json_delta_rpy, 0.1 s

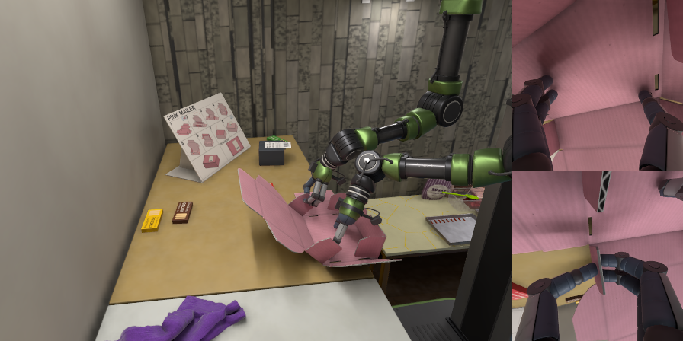R 535 -173 54, 48 20 -85, -8 98 19, 0, tips 0 -7 129, 12 8 131, -12 7 130. L 489 -21 19, 25 -18 -95, 53 85 -2, 122, tips 0 70 145, 12 -70 145, -12 -67 147. Base. Camera 809 766 643, -11 -90 -43, -99 14 -4

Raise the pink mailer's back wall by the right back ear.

{"left": {"grip": 0.94}}
